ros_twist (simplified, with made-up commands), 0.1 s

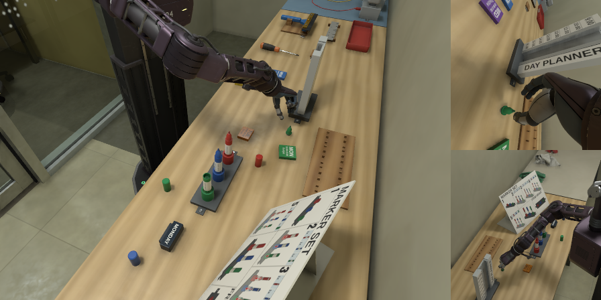R 470 177 80, 43 -1 -90, 2 100 0, 35, tips 12 15 105, 20 63 105, 6 63 105, -8 34 56, -17 33 50. Base. Camera 872 -503 695, -49 48 -73, 68 73 2

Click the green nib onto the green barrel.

twist: {linear: {x: 0.022, y: -0.005, z: -0.053}, angular: {x: 0.00, y: 0.00, z: 0.00}}
gripper: {position: 0.034}
thumb: {thumb_x: 0.003, thumb_y: 0.018, thumb_z: 0.000}
index: {index_x: 0.000, index_y: -0.010, index_z: 0.000}
middle: {middle_x: 0.000, middle_y: -0.010, middle_z: 0.000}
ring: {ring_x: 0.000, ring_y: 0.000, ring_z: 0.000}
little: {little_x: 0.000, little_y: 0.000, little_z: 0.000}
cmd_vel: {linear: {x: 0.000, y: 0.000}, angular: {z: 0.00}}
